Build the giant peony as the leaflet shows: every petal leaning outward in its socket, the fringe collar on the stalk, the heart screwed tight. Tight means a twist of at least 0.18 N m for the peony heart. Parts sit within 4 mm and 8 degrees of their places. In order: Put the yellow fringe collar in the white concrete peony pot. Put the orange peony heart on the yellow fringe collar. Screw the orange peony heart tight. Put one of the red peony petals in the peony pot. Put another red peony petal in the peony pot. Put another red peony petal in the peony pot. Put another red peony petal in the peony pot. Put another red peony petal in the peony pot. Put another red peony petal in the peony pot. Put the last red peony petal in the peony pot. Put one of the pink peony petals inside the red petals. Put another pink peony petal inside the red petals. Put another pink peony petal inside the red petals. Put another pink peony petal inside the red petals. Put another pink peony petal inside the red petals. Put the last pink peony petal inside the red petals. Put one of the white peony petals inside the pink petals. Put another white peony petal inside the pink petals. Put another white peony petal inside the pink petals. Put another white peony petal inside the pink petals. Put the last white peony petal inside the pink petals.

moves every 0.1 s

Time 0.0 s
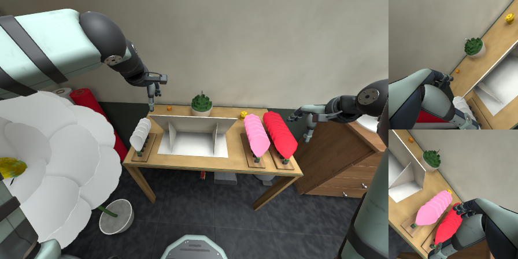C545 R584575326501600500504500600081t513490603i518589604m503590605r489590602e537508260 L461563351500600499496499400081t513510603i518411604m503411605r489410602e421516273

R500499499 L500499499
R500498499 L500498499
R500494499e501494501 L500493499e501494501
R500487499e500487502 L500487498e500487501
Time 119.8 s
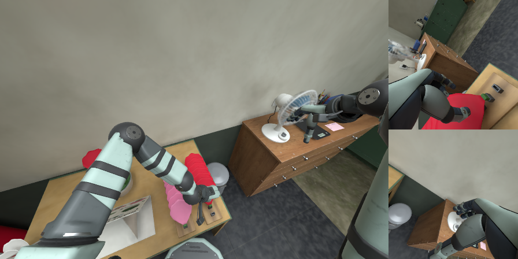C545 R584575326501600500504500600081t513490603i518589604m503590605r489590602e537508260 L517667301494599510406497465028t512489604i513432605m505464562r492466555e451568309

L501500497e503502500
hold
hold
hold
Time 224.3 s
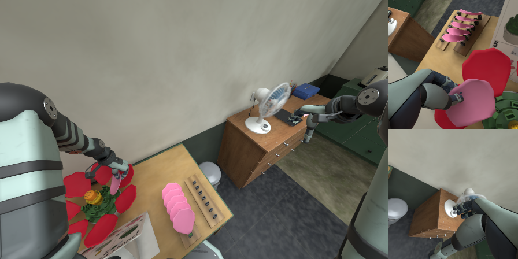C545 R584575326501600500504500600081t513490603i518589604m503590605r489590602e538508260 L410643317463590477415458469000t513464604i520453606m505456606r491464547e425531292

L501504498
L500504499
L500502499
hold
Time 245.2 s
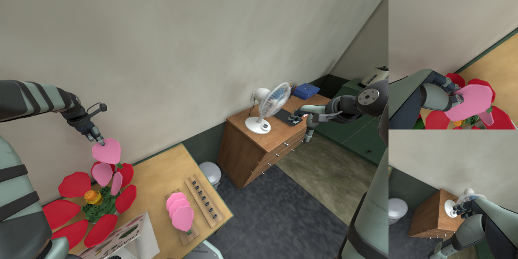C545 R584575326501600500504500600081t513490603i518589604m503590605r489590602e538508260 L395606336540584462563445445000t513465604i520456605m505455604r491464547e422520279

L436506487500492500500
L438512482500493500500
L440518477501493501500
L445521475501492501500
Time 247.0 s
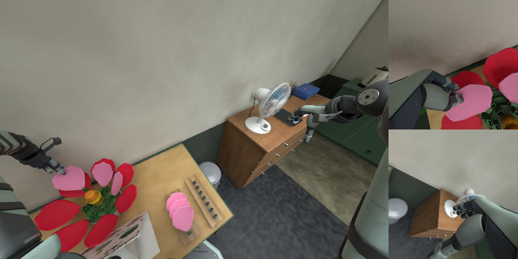C545 R584575327501600500504500600081t513490603i518589604m503590605r489590602e538508260 L351634317546584471572445457000t513465604i520456605m505455604r491464547e394542277

hold
hold
hold
L505503497499499500500
L509507495497498501500
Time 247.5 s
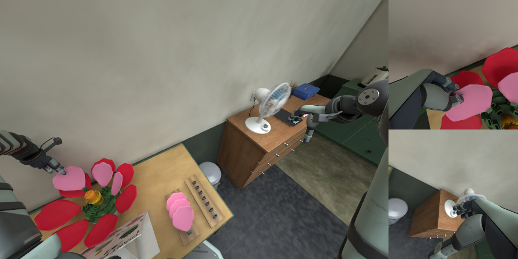C545 R584575327501600500504500600081t513490603i518589604m503590605r489590602e538508260 L352635317547584471572445458000t513465604i520456605m505455604r491464547e394542278

L508508495497498501500
L506507497
L503504498t503489496i499506498r500499500
hold
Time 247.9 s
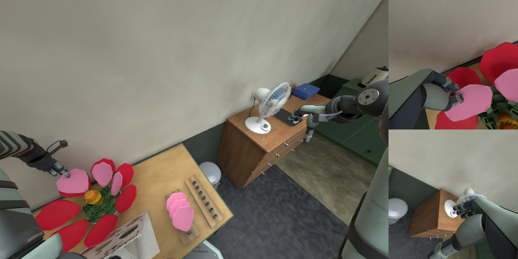C545 R584575326501600500504500600081t513490603i518589604m503590605r489590602e538508260 L354638316546583469574445461000t513465604i520456605m505455604r491464547e395543279

L501499499
hold
hold
L501499499500500499500
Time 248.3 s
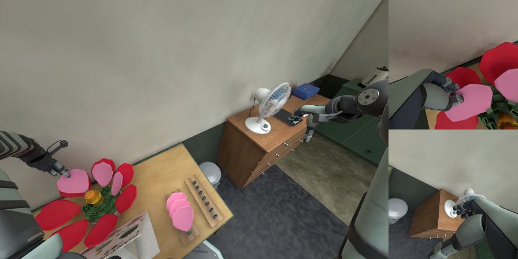C545 R584575326501600500504500600081t513490603i518589604m503590605r489590602e538508260 L354638316547583470573445461000t513465604i521456606m505455604r491464547e395543279

L501500499501500498500
L500503499
L500507499
L501512498
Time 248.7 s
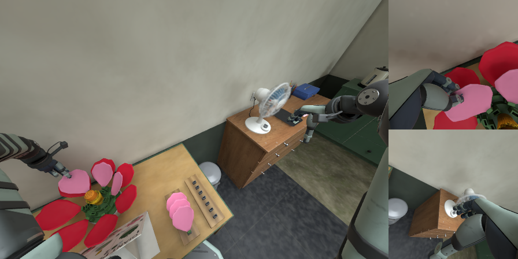C545 R584575327501600500504500600081t513490603i518589604m503590605r489590602e538508260 L354641316548583470573444461000t513465604i521456606m505455604r491464547e394544279

L502515498
L501511499
L501506499
hold
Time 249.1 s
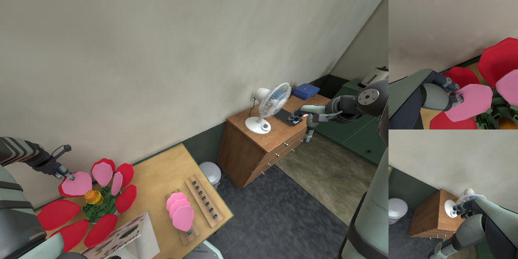C545 R584575326501600500504500600081t513490603i518589604m503590605r489590602e538508260 L354646316548583470573444461000t513465604i521456606m505455604r491464547e393548280

hold
L501499499
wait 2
Lt502491497i498505498m500503499
L501498499t501497499i499502499m500501499
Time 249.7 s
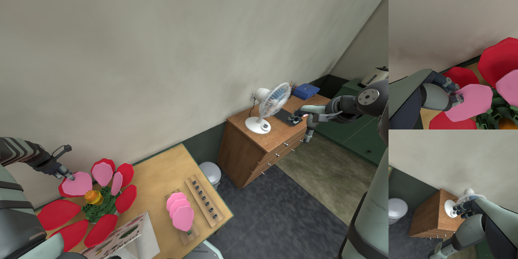C545 R584575326501600500504500600081t513490603i518589604m503590605r489590602e538508260 L354646316548583470573444461000t513465604i521456606m505455604r491464547e393548280

Lt500501500i500499500m500499500
hold
Lt500501500i500499500m500499500
Lt500501500i500499500m500499500
L500497499t500503500i500497500m500497500
L498495500t500506500i500493500m500493500r500501502
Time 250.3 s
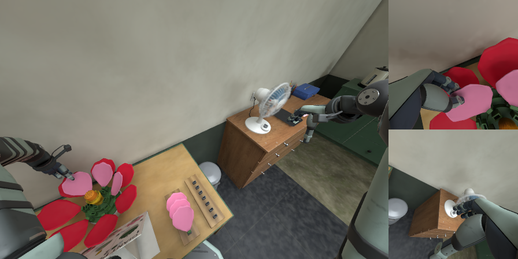C545 R584575326501600500504500600081t513490603i518589604m503590605r489590602e538508260 L354645316548583470573444461003t513468605i521453606m506453605r491464547e393548280

L496488501t500509500i500490500m500490501r500502505
L495481502t500511500i500488500m500488501r500502505
L498475502t500510500r500502505
L503474502r500501504
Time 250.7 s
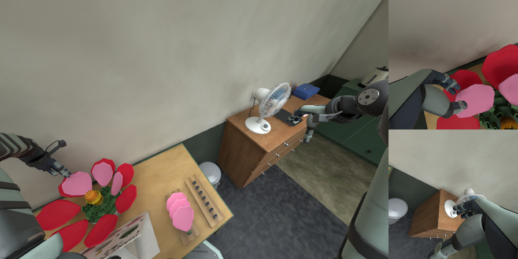C545 R584575326501600500504500600081t513490603i518589604m503590605r489590602e538508260 L352638317548583470573444461026t513479605i521441606m506440606r491466552e394545279

L515483505500501500500i499498500
L528493509500503500500r500500502
L542498514500505500500
L554499516500506500500
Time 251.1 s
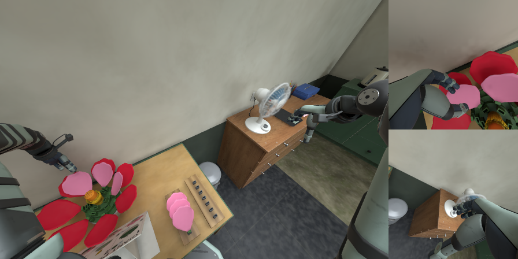C545 R585575327501600500504500600081t513490603i518589604m503590605r489590602e538508260 L361634321547583469571444458031t513482605i520439606m506439606r491467555e399538281

L562499515500507500500
L565499512501508500500e531483511
L566499507501508500500e532484510
L567499504500508500500e530486507
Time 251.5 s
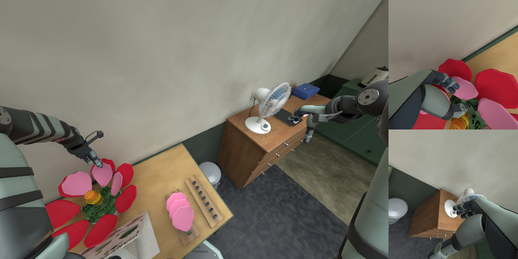C545 R584575326501600500504500600081t513490603i518589604m503590605r489590602e538508260 L391634327542583464566444449031t513482605i520439606m506439606r491466555e412530284

L567501499500508500500e529488506
L566504494500509500500
L565508491500509499500
L564513488500508499500
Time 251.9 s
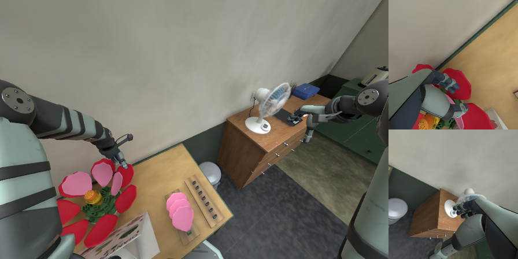C545 R584575326501600500504500600081t513490603i518589604m503590605r489590602e538508260 L420636326537583458558444441031t513482605i520439606m506439606r491466555e425526287

L562518485500508499500
L560521483500509500500
L559525481500509500500
L557527480501508499500
